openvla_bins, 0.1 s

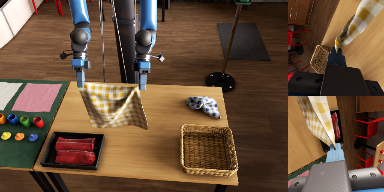R -300 -54 1192, -2 97 22, -9 22 -97, 2. L -7 -41 1166, -3 96 27, -18 -27 95, 3. Base. Camera 1156, -3 -70 -72

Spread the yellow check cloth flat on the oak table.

128 127 124 125 128 128 0 128 128 124 128 125 127 0 128 128 128
